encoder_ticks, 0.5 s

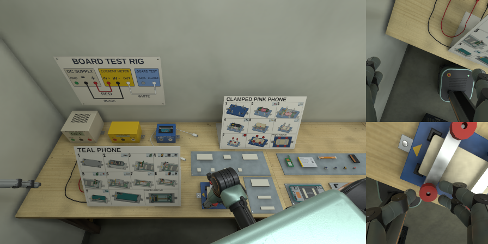R joints -24 -2 114 -2 -90 81, 285 -228 57, 0 0 -100, 13 -99 0, 32, tips 0 -24 145, 12 25 147, -12 24 147. L joints 11 49 113 52 -105 108, 466 408 309, 17 0 -98, 0 -100 0, 126, tips 0 75 145, 12 -74 147, -12 -74 147. Torso joints 879. Base. Head -20 49. Camera 125 -25 833, 62 -22 -76, -34 -94 0
1777,2024,3349,2028,1019,2975,32,0,-24,145,12,25,147,-12,24,147,2170,2607,3333,2636,850,3275,126,0,75,145,12,-74,147,-12,-74,147,879,0,0,2048,1822,2606

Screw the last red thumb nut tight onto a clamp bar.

1788,2024,3403,2028,953,2865,60,0,-39,145,12,38,147,-12,38,147,2170,2607,3333,2636,850,3274,126,0,75,145,12,-74,147,-12,-74,147,879,0,0,2048,1823,2607
